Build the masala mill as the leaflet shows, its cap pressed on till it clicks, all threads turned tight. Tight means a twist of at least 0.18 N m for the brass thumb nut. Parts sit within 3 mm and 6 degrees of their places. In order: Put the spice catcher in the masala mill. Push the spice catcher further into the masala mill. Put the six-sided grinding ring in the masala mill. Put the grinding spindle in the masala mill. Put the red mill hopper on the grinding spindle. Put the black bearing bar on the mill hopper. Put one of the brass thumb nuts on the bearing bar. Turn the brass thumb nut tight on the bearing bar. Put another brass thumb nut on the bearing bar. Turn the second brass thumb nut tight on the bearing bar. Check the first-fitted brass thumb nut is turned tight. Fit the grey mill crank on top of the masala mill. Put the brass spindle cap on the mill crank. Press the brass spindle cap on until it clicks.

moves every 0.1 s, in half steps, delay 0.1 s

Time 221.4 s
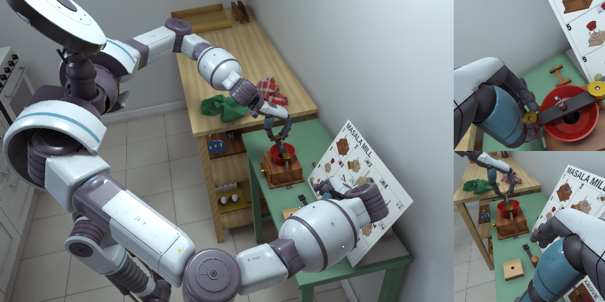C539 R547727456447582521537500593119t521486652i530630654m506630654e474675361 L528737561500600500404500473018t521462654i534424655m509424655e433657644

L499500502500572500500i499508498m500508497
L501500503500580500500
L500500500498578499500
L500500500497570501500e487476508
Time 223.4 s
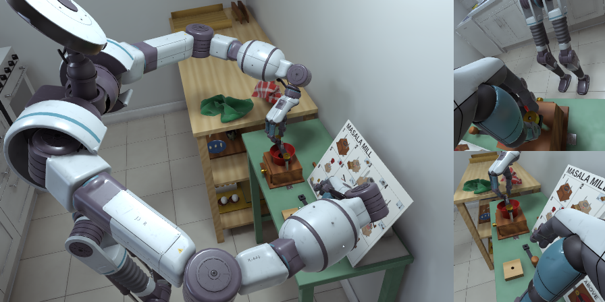C539 R547727456447582521537500593119t521486652i530630654m506630654e474675361 L528737561501600498578501563017t521462654i534424655m509424655e459659628

L498500499506592500500e554484454
L498500499504588499500
L498500499504582499500e535480469
L498500499504574501500e535458475
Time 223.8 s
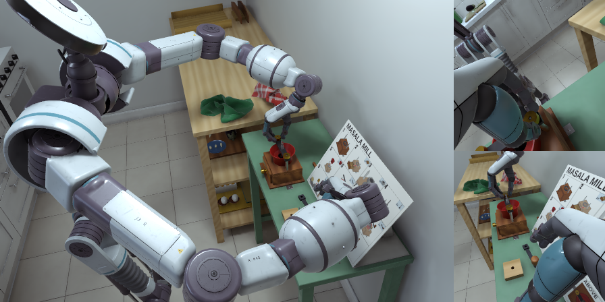C539 R547727456447582521537500593119t521486652i530630654m506630654e474675361 L528737560500600498600500502017t522462654i534425655m509425655e469657619

L497498501504550499500e526454485
hold
L497500501503506499500
hold
